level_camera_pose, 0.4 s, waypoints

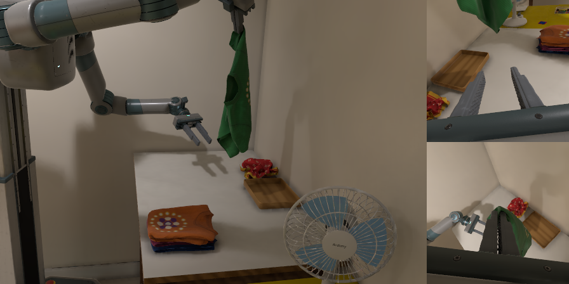R 94 72 1523, 17 70 70, 76 36 -54, 3. L -13 564 1702, 54 41 -74, -81 0 -59, 50. Base. Camera 1539, 2 32 95, 100 -5 0
R523518631517570570576536446003 L497641676554541426419500441050 B500500500

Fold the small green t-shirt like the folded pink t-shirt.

R523519631520572566590512459000
